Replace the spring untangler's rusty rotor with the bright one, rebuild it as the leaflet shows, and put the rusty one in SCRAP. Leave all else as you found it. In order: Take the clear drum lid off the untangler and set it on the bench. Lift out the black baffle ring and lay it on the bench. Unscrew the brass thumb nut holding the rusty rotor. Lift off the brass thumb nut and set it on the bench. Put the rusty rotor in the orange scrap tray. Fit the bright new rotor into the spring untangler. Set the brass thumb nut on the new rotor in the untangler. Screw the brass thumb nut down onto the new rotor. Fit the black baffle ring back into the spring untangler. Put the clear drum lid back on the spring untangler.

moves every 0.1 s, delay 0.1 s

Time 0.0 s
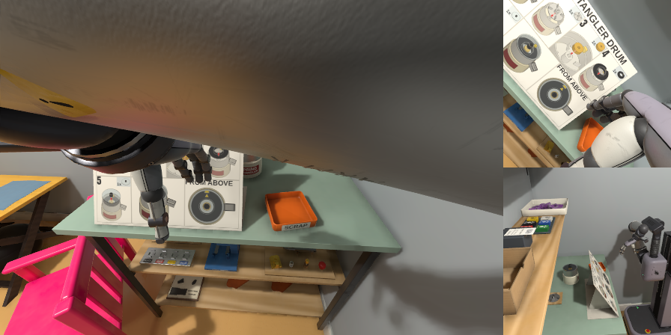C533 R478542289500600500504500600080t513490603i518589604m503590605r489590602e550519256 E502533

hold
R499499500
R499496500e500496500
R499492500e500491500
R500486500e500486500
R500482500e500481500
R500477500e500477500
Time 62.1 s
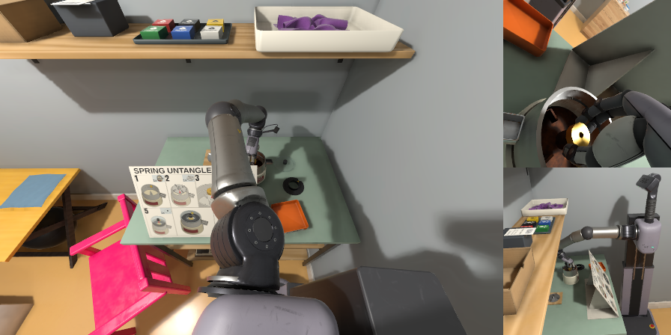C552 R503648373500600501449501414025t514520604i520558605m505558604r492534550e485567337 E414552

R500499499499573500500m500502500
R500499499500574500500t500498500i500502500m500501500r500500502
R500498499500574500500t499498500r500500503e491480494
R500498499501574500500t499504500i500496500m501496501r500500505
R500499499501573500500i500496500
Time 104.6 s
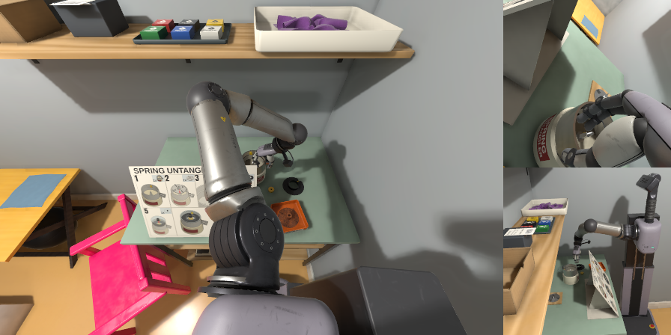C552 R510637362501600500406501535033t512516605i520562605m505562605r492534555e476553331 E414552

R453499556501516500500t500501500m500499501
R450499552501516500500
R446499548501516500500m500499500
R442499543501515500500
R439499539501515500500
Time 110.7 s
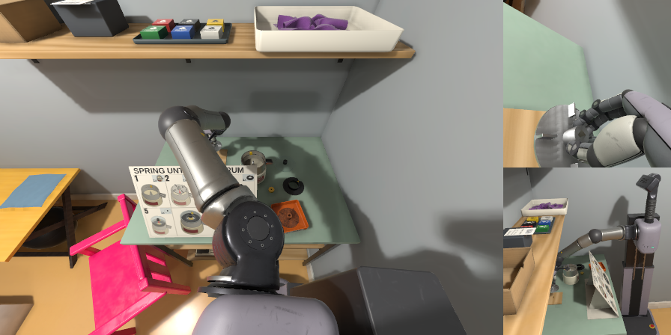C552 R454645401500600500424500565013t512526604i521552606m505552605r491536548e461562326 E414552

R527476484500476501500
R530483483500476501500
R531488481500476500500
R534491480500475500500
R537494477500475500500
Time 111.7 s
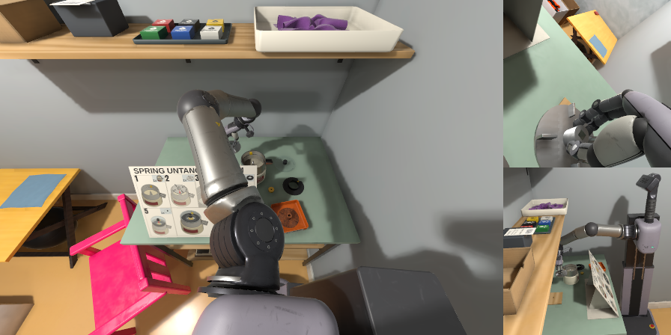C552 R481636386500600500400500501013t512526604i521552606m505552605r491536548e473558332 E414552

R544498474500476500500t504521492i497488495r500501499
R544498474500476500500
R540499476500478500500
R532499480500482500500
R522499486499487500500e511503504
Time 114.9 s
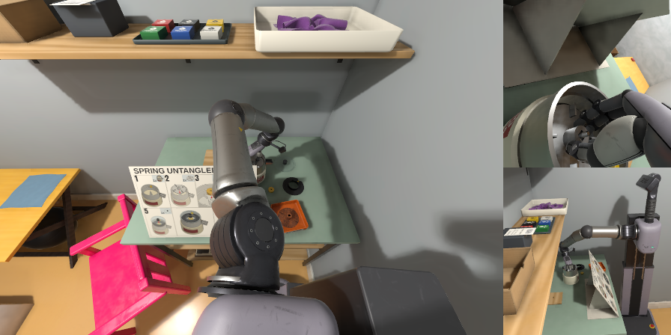C552 R503652373498600501406499467013t512525605i520551605m505552605r491537547e485567337 E414552

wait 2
Rt501511497i499494498m500495498
Rt500501500i500500501m500499500
Rt500499500i500502500m500502500
Rt500498500i500503500m500503500
Rt500497499i500504499m500504499
Rt500493500i500507500m500507500r500499502
Rt500494500r500499504
Rt501497500r500499504
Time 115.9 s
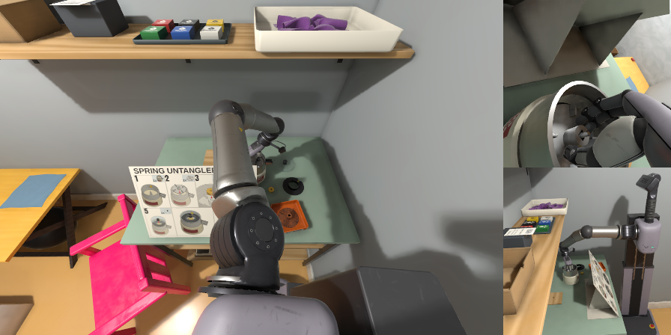C552 R503653373498600501406499467029t512518605i520559605m505559605r491536549e485567337 E414552

Rr500499505
Rr500499504
R500496499r500499504
R500489499
R499481499500500499500
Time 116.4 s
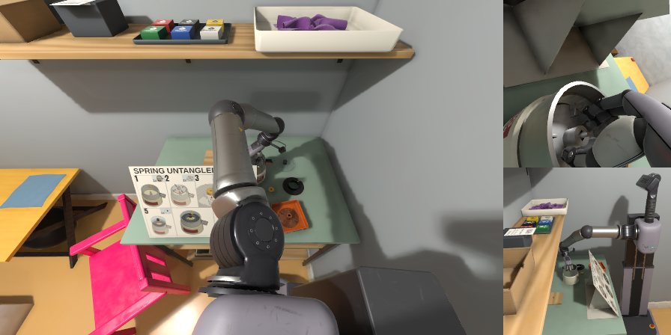C552 R503652373498600501406499467030t513518604i520560605m505561605r492534555e485567337 E414552

R499474499500500498500
R502468495500498498500
R509463488500495499500
R520467477500492500500t500499500i500501500m501501500
R532479465499491500500e500492498
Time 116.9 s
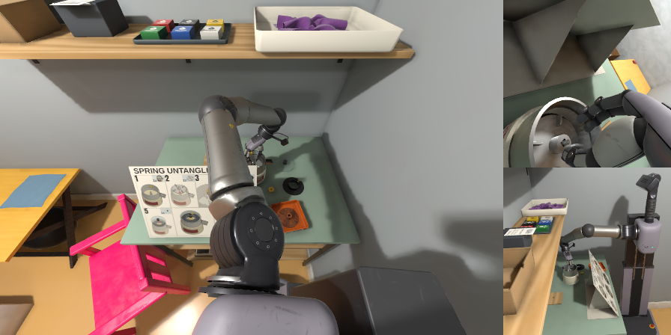C552 R505639370500600501407500463030t513518604i520561605m505561605r492534555e480562335 E414552

R541490456499490500500i500502500m500502500
R545497452500490500500m500501500
R541509456500489500500t500499500m500501500
R531528466500489500500
R520546478499489499500t500498500i500501500m500501500
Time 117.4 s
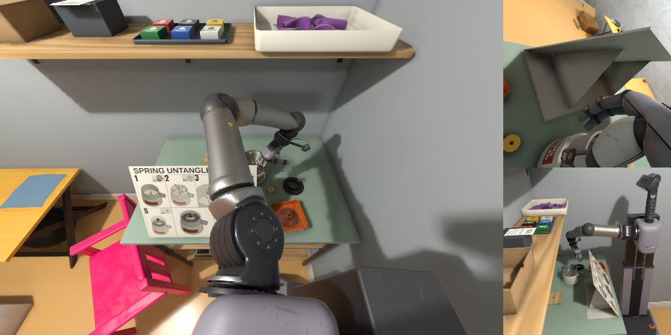C552 R521640353500600501414500449033t513516604i520563605m505563605r492534555e483563336 E414552

R510558488499489499500t500499500
R503556495500490499500
R500547498500492500500
R499533499501495500500
hold
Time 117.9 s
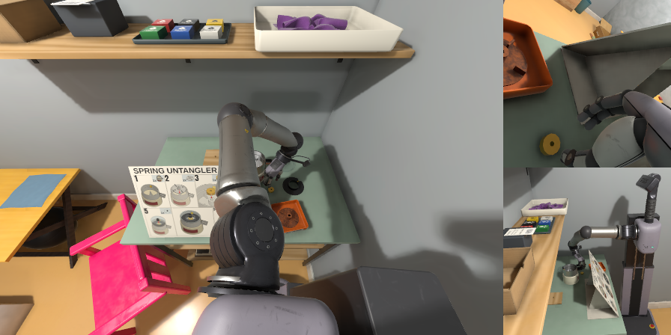C552 R524661351500600500421500439035t512516604i520563605m505563605r492534555e491571338 E414552

R499507499
hold
hold
hold
R499504499
R499509499499499500500
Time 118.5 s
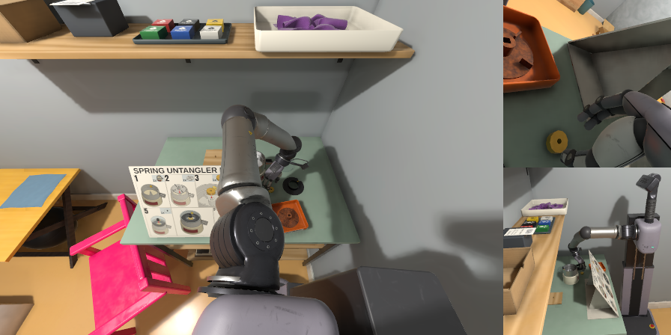C552 R524663351500600501421500438035t512516604i520563605m505563605r492534555e492572339 E414552

R499514499
R500517499
R500518499
R500517498t500501500i500499500
R499516499t500507499i499496499m500497499
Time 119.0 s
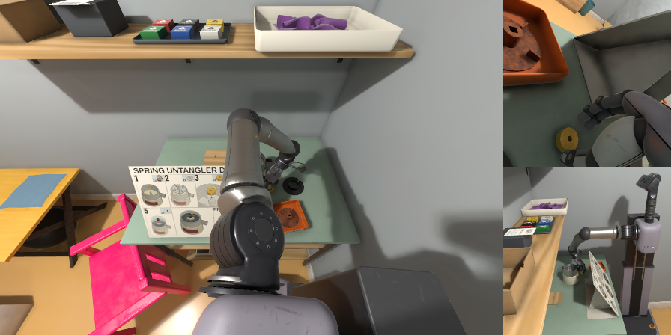C552 R524669350500600500422500437035t512516604i520563605m505563605r492534555e496574339 E414552

R499513499t500501500i500499500m500499500
R499509499m500499500
Ri500501500
hold
Rt500504500i500495500m500496500
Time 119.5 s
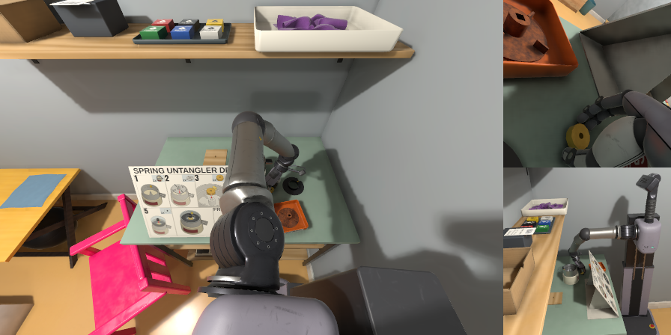C552 R524674350500600500422500438032t512517604i520562605m505562605r492534555e499576339 E414552

Rt500508500i500492500m500492500
Rt501506499i500498499m500498499
Rt500499500i500498500m500498500
Rt500504499i500498500m500497499
Rt501512497i499493499m500493498r500500498
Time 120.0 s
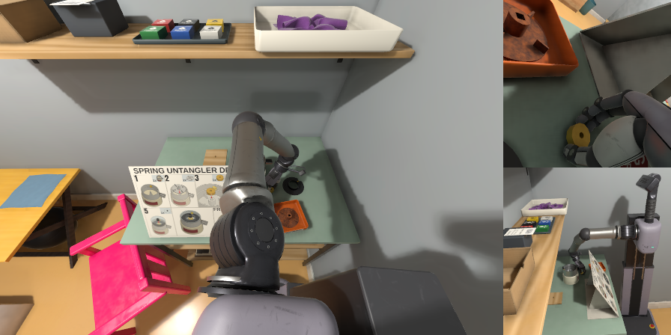C552 R524674350500600500422500438024t513521604i520557605m505557605r492534555e499576339 E414552

Rt502521494i498490497m499490497
Rt502521493i498490497r500500498
Rm500490496r500500498
Ri499490497r500500498
Rt501519494m500490496r500500498
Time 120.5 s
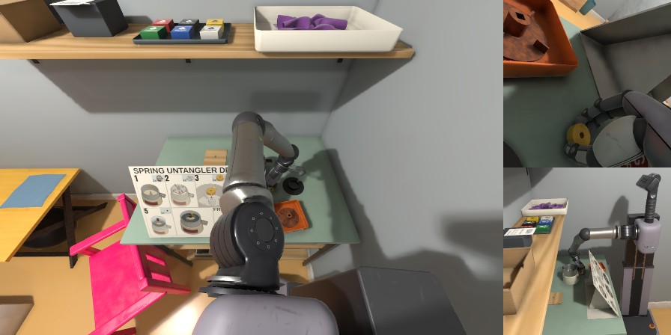C552 R524674350500600500422500438020t513523604i520556605m505556605r492534552e499576339 E414552

Rr500500498
hold
Rr500500498
hold
R499495499r500501498
R499489499
R499476499500496499500
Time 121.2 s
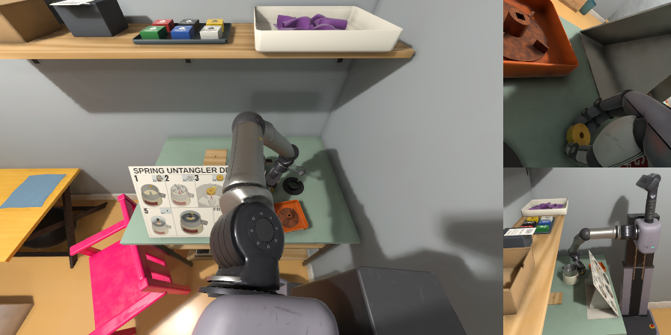C552 R524673350500600500422500438020t513523604i520555605m505556605r492535549e498576339 E414552

R500460499500490499500r500501499e478481498
R500445500500483500500
R499437500500479500500
R498434501499477500500
R496436503499477500500
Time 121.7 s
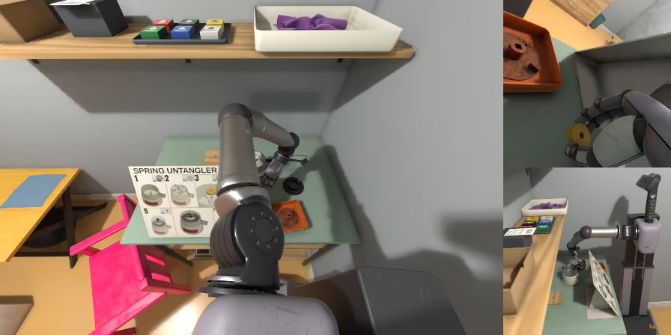C552 R524655351500600500435500424020t513523604i520555605m505556605r492536547e486567337 E414552

R489445509499476500500
R479460520500476500500
R469476531500476500500
R461488540500476500500e491496496
R457497543499477500500
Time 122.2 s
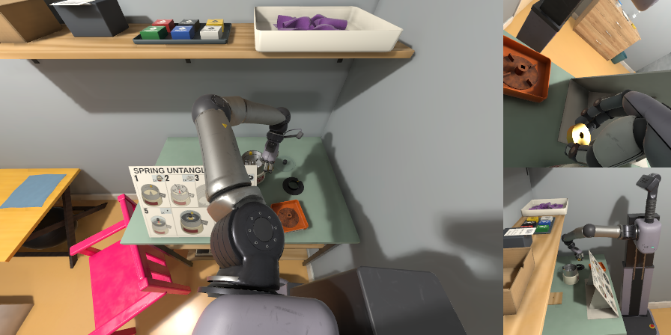C552 R517637358501600500464500407020t513523604i520555605m505556605r492536547e476562334 E414552

R457503543500477500500
R465510535500479500500
R477517522501483501500
R489518511501488501500
hold
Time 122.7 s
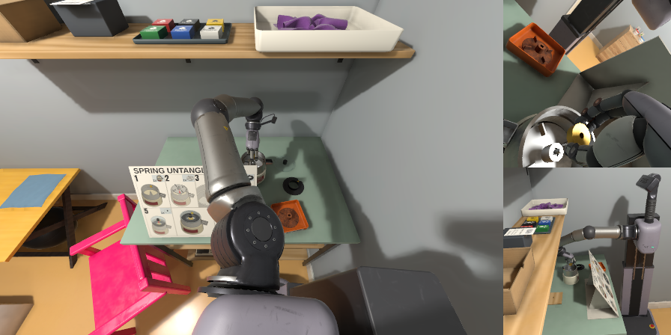C552 R504639372501600499491499400020t512523604i520555605m505556605r492536547e476565334 E414552

R499505500
hold
hold
hold
R500503499
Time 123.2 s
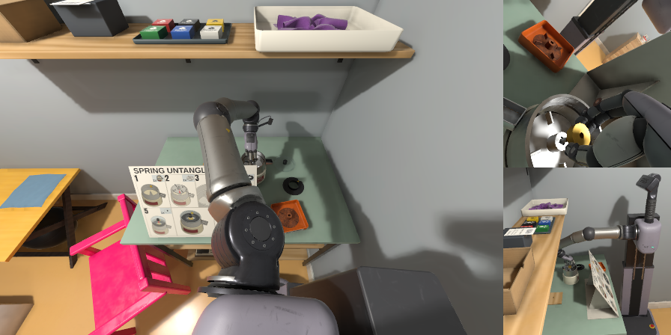C552 R503643373500600500497500400020t512523604i520555605m505556605r492536547e477567335 E414552

R500507499
R500509499
R500509499t500519494r500500499
R500508498
R500507498
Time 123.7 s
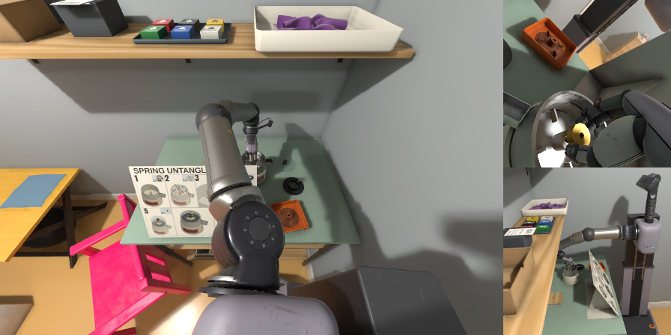C552 R503646373500600500497500400020t511523604i520555605m505556605r492536547e478569335 E414552

R500505499
hold
hold
hold
R499500499500523500500
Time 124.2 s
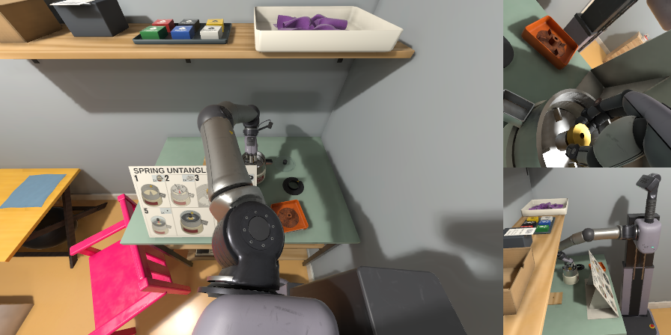C552 R503648373500600500496500400020t511523604i520555605m505556605r492536546e478570336 E414552

R499500499500546500500t502517495i499492498m500492497
R499500499500565500500t503516496
R499500499500572500500t503515496m500493498e516492503
R499500499500574500500t503514496i498493498
R499500499500575500500t502514496
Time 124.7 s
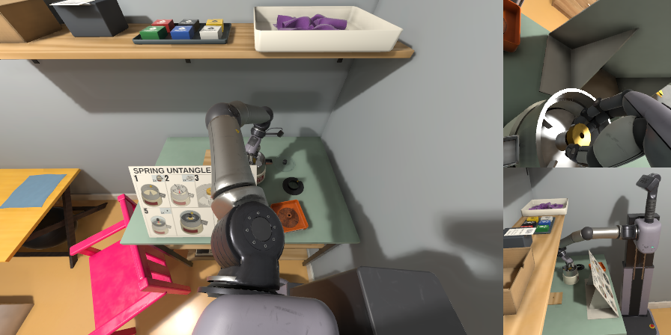C552 R503648373500600500426500433020t511523604i520555605m505556605r492536546e484568337 E414552

R499500499500575500500m500494498
R499500500500575500500
R499500500500575500500t502514496e483477490
R500500500500567500500t501511498i499495499m500496499
R500500500500528500500t500504500i500498500m500499500
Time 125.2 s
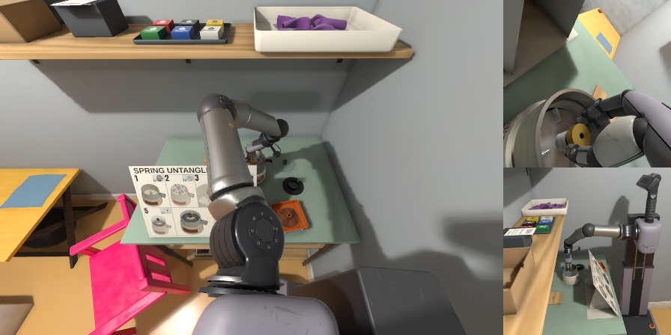C552 R502648373500600500404500529021t512522604i520555605m505556605r492536546e478560335 E414552

R500500500500483500500t500499500i500501500m500501500
R500500500500449499500t500498500i500502500m500502500
R501500500500433500500t500497500i500504500m500504500e518520509
R500499499500428500500t500497499i500504500m500504500
R500498498500427500500
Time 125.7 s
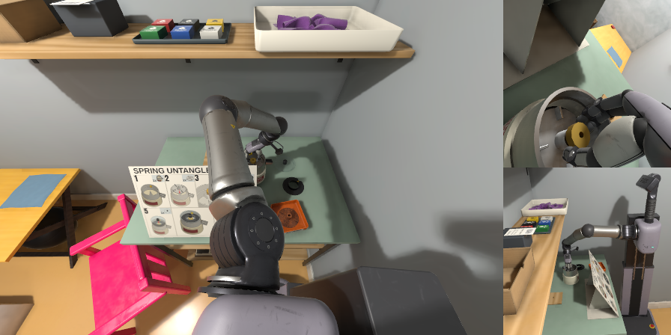C552 R502648373500600500403500475028t512518605i520559605m505560605r492536546e482565336 E414552

R501498498500427500500i500502500r500499503
R500498499499427500500t501505500i500496500m500496500r500498509e501511501
R500499499499427500500
R500499500499434500500m500496500
R500499499500473500500t501500500i500499500m501500500
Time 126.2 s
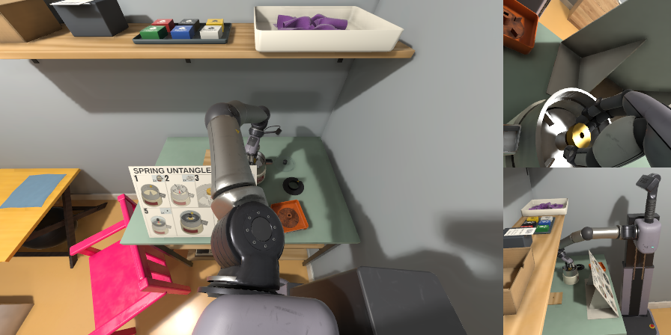C552 R503648373500600500472500404024t513521604i520557605m505557605r492534555e481569336 E414552

R500499499500518500500t500505499i499497499m500498499r500500499
R500499499500552500500t500510497i499495498m500495498r500500497
R501499499500567500500t500508498i499496499m500496499
R500499499500572500500t501508498i500495499m500496499r500500498e506488499
R499498499500574500500t502508498r500500498
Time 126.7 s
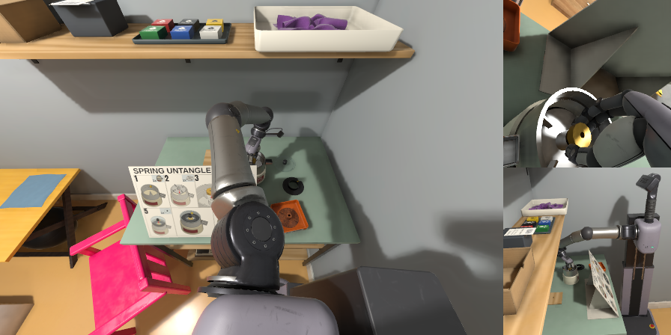C552 R503648373500600500426500433022t511522604i520556605m505557605r492534552e483568337 E414552

R499498499500575500500t503510498i499494499m500495498r500500498
R500499499500574500500t503512497m500495498r500500498
R500499499501574499500t503513497r500500498e483476490
R500498499501566499500t502510498i499496499m500496499
R500498499500527500500t500503500i500498500m500499500r500500501
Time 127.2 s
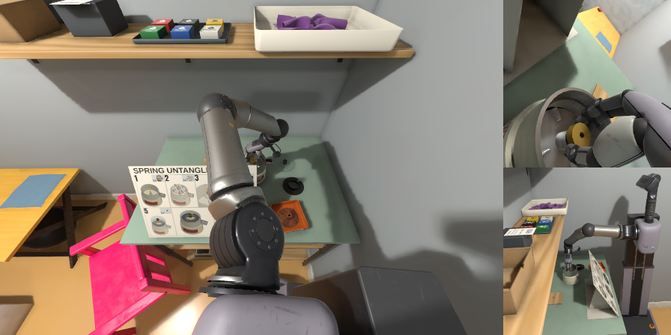C552 R503648373501600500405501530021t512522604i520556605m505556604r492534549e478560334 E414552

R500499499500482500500t500499500i500501500m500501500
R500499499500448500500t500498500i500502500m500502500
R500499499500432500500t500497500i500503500m500503500
R500499499500428500500i500503500
R500499499499427500500e514519507
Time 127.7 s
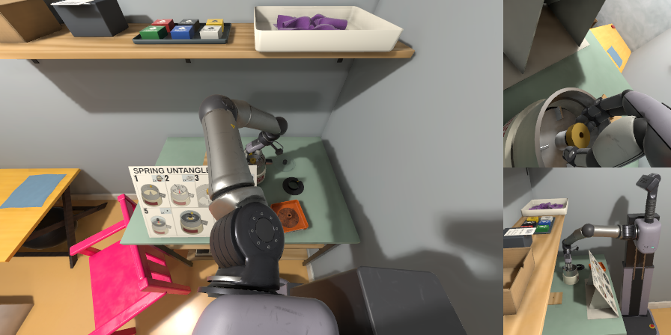C552 R502648373501600500403501475028t512518604i520559605m505559605r492534551e482565336 E414552

R501499499499427500500i500502500m500502500r500500502
R501498499499427500500t501505500i500496500m500496500r500500505
R501498499500427500500i500497500m500498500r500500504
R500498499500434500500t501503500i500497500m500498500
R499499499499473500500t500502500e496501498
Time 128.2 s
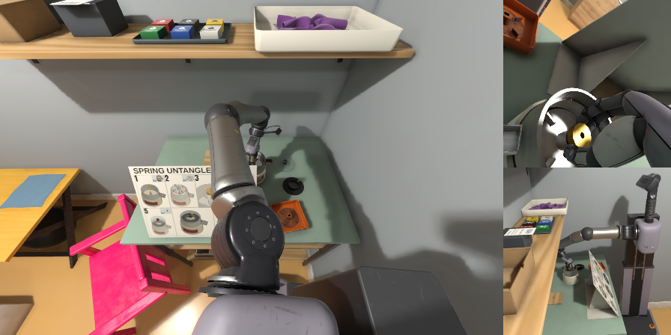C552 R503648373500600501471501404024t513521604i520557605m505558605r492534555e481570336 E414552

R499499499499517500500t500507498i499496499m500496499r500500498
R500499499500552500500t500511497i499494498m500494498
R500499499500568500500t500507498i499497499m500497499r500500497
R500499498500573500500t501507498i499497499
R499499499500574500500t502508498i499496499m500497499r500500498
